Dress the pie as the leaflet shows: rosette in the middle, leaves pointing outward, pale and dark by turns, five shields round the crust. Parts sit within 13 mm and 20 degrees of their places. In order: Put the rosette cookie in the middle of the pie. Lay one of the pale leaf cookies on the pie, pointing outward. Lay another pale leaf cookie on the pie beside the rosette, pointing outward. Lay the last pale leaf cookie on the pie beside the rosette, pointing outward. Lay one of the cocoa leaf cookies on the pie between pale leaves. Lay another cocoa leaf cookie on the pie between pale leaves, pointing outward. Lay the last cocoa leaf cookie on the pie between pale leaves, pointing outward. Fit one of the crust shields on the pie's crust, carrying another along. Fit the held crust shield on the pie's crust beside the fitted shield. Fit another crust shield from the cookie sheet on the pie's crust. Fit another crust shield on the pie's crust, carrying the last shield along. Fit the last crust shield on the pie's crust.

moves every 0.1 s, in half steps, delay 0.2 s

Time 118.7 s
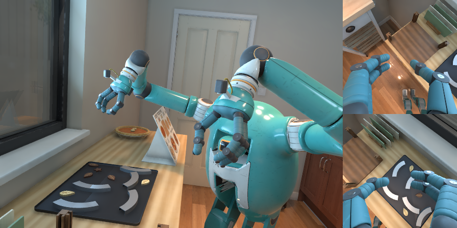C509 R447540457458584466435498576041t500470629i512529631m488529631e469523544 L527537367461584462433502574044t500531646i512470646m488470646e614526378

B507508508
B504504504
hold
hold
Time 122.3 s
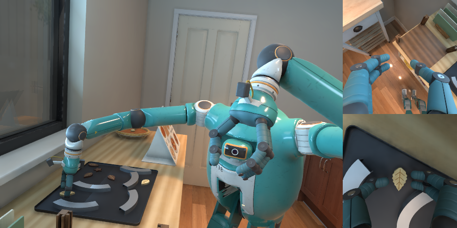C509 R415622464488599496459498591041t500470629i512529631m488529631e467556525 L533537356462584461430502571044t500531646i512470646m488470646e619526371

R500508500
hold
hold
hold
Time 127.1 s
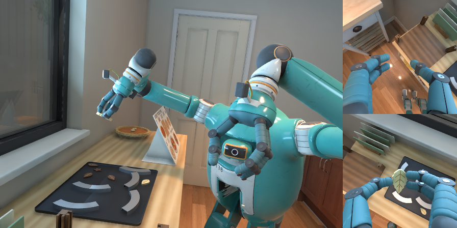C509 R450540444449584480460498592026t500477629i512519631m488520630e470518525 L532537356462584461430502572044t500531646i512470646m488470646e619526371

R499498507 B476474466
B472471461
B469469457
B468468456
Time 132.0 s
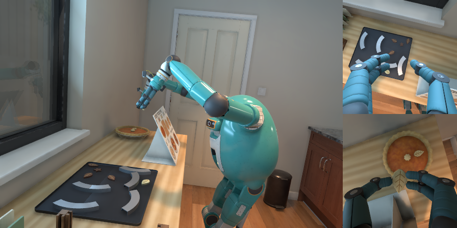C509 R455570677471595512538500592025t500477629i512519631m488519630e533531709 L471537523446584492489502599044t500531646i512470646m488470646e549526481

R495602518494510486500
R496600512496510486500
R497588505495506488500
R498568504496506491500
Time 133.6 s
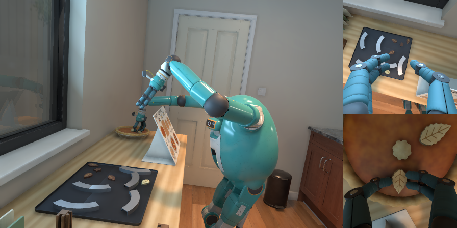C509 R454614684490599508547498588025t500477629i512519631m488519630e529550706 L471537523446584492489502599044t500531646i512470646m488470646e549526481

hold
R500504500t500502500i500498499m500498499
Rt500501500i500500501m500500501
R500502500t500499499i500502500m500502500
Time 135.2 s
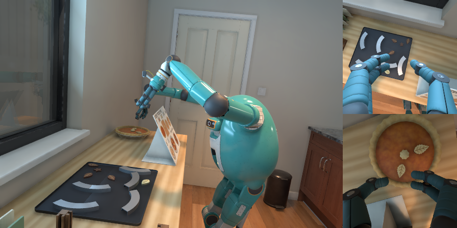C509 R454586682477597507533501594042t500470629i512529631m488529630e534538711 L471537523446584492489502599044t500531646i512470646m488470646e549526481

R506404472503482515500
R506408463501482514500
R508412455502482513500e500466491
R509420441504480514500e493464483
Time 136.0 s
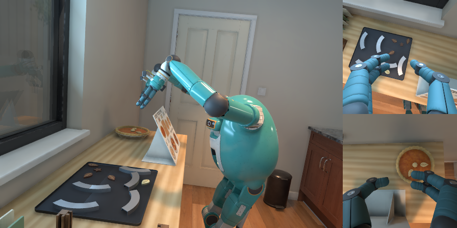C509 R457546664455589502505500600041t500470629i512529631m488529630e534523708 L471537523446584492489502599044t500531646i512470646m488470646e549526481

R511490420503484511500
R507498452501492507500
R504500484
R500500500
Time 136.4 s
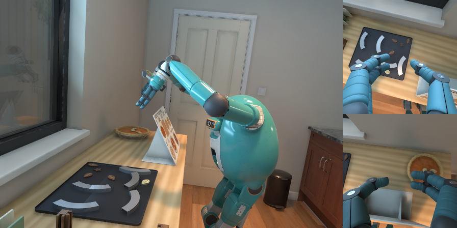C509 R459540647448585497493499600041t500470629i512529631m488529630e530521702 L471537523446584492489502599044t500531646i512470646m488470646e549526481

hold
hold
B500502500
B501506500
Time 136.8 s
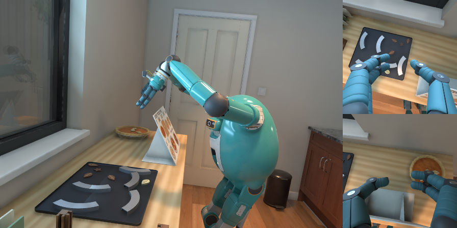C509 R460540643446584496491498600041t500470629i512529631m488529630e529521702 L471537523446584492489502599044t500531646i512470646m488470646e549526481

B501511500
B501515501
B501519501
B502522500
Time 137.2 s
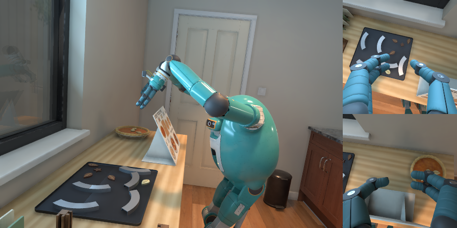C509 R459540641446584496491499600041t500470629i512529631m488529630e530521699 L471537521446584492489502599044t500531646i512470646m488470646e549526479

B502525500
B502528501
B503531501
B503533501
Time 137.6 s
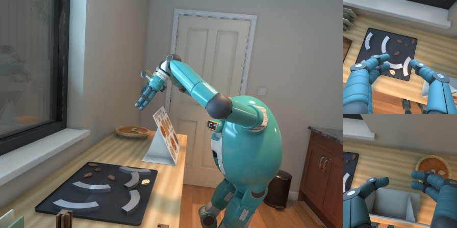C509 R460540631446584496491499600041t500470629i512529631m488529630e530521690 L472537511446584492489502599044t500531646i512470646m488470646e549526469

B503535501
B503536501
B503537501
B503537501
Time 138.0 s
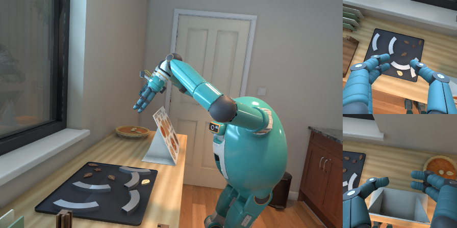C509 R460540618446584496490499600041t500470629i512529631m488529630e529521675 L472537498446584492488502599044t500531646i512470646m488470646e550526454

B503537501
B503536501
B503535501
B503533500
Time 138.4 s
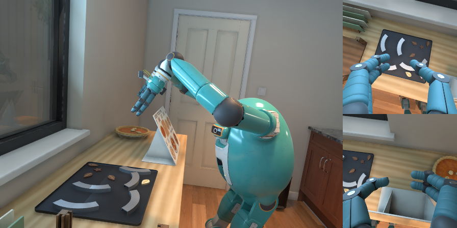C509 R460540599446584496490498599041t500470629i512529631m488529630e529521658 L473537479446584492488502599044t500531646i512470646m488470646e550526438

B503531500
B502529501
B502526501
B502523501
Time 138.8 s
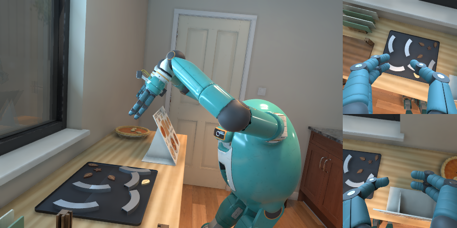C509 R460540583446584496490498599041t500470629i512529631m488529630e530521643 L473537463446584492488502599044t500531646i512470646m488470646e551526423

B502519500
B501515500
B501511500
B500506500
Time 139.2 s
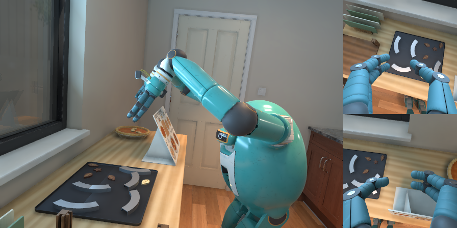C509 R460540572446584496490498599041t500470629i512529631m488529630e530521632 L474537452446584492488502599044t500531646i512470646m488470646e551526412

hold
hold
hold
hold
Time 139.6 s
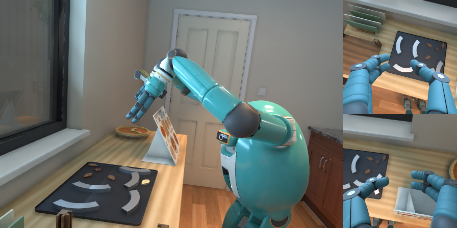C509 R461540569446584496490498599041t500470629i512529631m488529630e530521629 L474537449446584492488502599044t500531646i512470646m488470646e552526409

hold
hold
hold
R512504466500498496500
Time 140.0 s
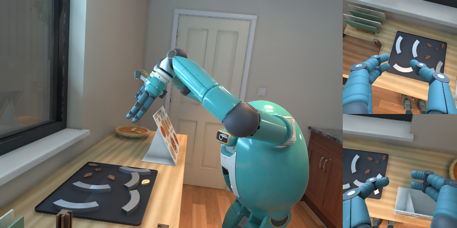C509 R461540570446584496490498599041t500470629i512529631m488529630e530521629 L474537450446584492488502599044t500531646i512470646m488470646e552526409

R524508431502496492500
R532514413503496490500
R534520409503496490500
R533528411503496490500
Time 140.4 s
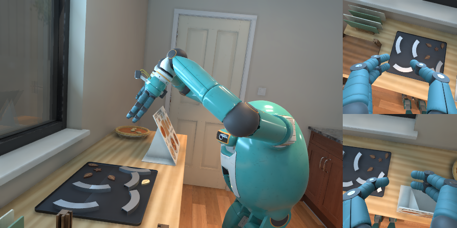C509 R463541563449586495488498599041t500470629i512529631m488529630e527521625 L474537450446584492488502599044t500531646i512470646m488470646e552526409

R532534413501496489500
R530542416502494488500
R529548418502494488500
R528554420501496489500
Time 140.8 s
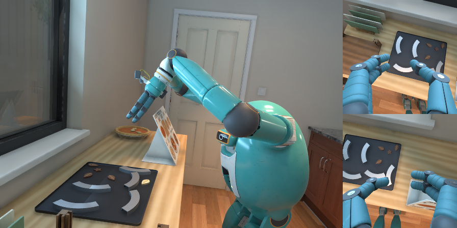C509 R471547543456589496485497599041t500470629i512529631m488529630e520521611 L474537450446584492488502599044t500531646i512470646m488470646e551526409

R528560424501496489500
R524566431501494489500
R521572436501494489500
R521578441501496489500
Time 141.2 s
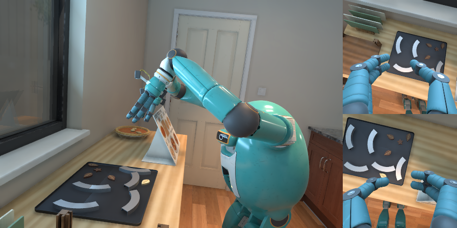C509 R478559525464593496481497598041t500470629i512529631m488529630e515525597 L474537450446584492487502599044t500531646i512470646m488470646e551526409

R518582446501496489500
R517586452503494490500
R515588460503494490500
R511592467501496489500
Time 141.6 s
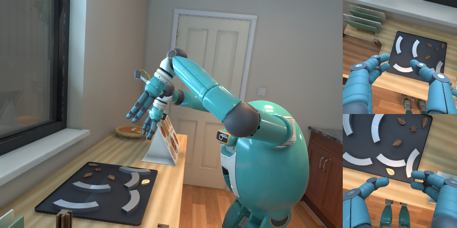C509 R482576512472596496477497597041t500470629i512529631m488529630e513533586 L474537450446584492488502599044t500531646i512470646m488470646e551526409

R508594473501496489500
R506596481501494489500
R503594486501494489500
R502584492502496492500
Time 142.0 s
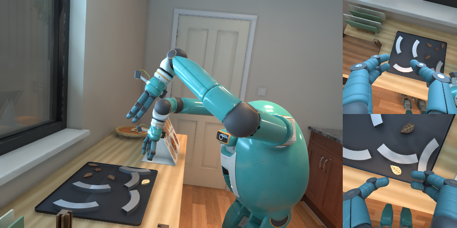C509 R485597504480598498474497596041t500470629i512529631m488529630e513544578 L474537450446584492488502599044t500531646i512470646m488470646e552526409

R500566496501498494500
R501536498500498496500
R500512500
hold
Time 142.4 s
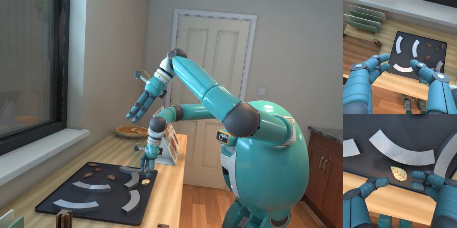C509 R486613502486599499470497596041t500470629i512529631m488529630e514553575 L474537450446584492488502599044t500531646i512470646m488470646e552526409

hold
R503510504
R503520506500498500500
R502522505
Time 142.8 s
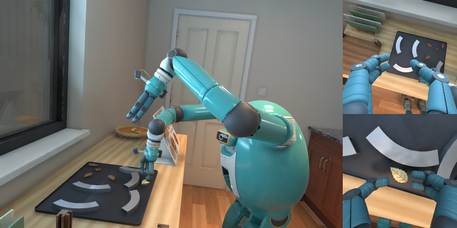C509 R486617502488599498470498595041t500470629i512529631m488529630e514554574 L474537450446584492488502599044t500531646i512470646m488470646e552526409

R500520500500498500500
R501518498
R500514500
R499510502
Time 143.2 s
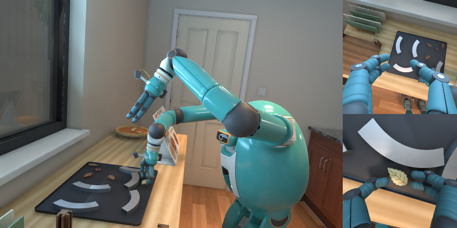C509 R487621503488599498468498595041t500470629i512529631m488529630e514557575 L474537450446584492488502599044t500531646i512470646m488470646e552526409

R500506500
R500504500
Rm500500501
hold
Rm500500502
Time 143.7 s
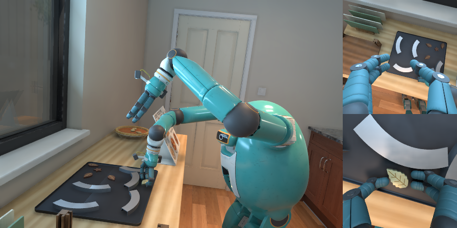C509 R486623503488599498468498595041t500470629i512529631m488529630e515558575 L474537450446584492488502599044t500531646i512470646m488470646e552526409

Rt500500501
hold
Rm500501502
hold
hold
R500504500t500499500m500502502
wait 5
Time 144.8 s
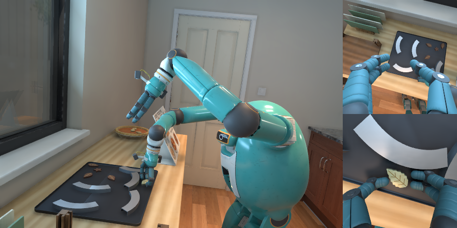C509 R486623503488599499468497595042t500470630i512529631m488528630e515558575 L474537450446584492488502599044t500531646i512470646m488470646e552526409

Rm500503502
hold
hold
hold
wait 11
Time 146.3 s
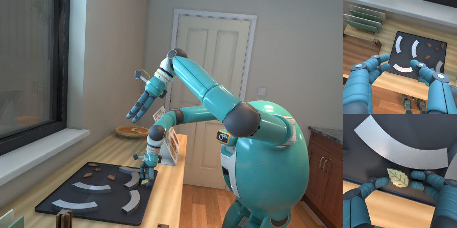C509 R486623503488599499468497595042t500470630i512529631m488529630e515558575 L474537450446584492488502599044t500531646i512470646m488470646e552526409

hold
hold
hold
hold
hold
hold
Rm500501502
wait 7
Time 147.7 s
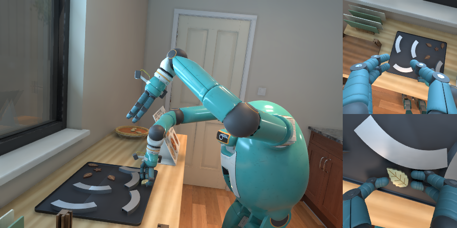C509 R486623503488599499468497595042t500470630i512529631m488529631e515558575 L474537450446584492488502599044t500531646i512470646m488470646e552526409

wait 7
Rm500502502
hold
Rt500504500i500496499m500498501
Rt500512500i500488499m500488500
Rt500512500i500488500
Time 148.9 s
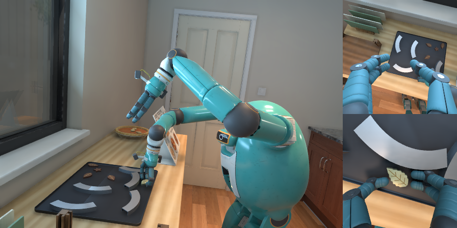C509 R486623503488599499468497595042t500470630i512529631m488529631e515558575 L474537450446584492488502599044t500531646i512470646m488470646e552526409

Rt500509500i500490500m500489500
Rt500497499i500500499m500501500
Rt500498498i500498498m500502499
R500504500t500500497i500497497m500502499
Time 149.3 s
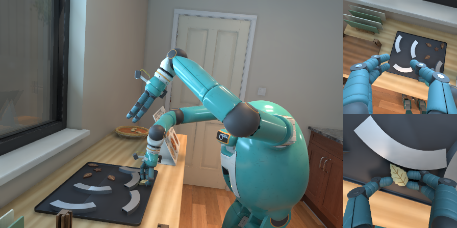C509 R486623502488599498468498595026t500477631i512521632m488519631e514558575 L474537450446584492488502599044t500531646i512470646m488470646e552526409

R500492500i500498499
R500476500t500504499i500497499m500498500
R499456502499502502500t500502500i500498500
R501442503500502504500
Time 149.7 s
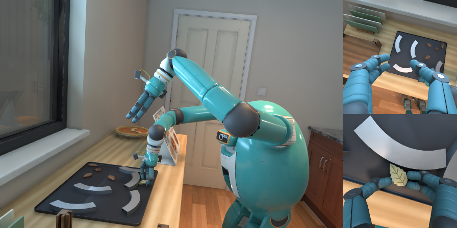C509 R487622503488599498468498595028t500476628i512521630m488521630e514557575 L474537450446584492488502599044t500531646i512470646m488470646e551526409

R500424504498502508500i500497499
R498408508497504510500
R498396512497506510500i500497499
R496394516499506511500t500503499i500496499m500498500
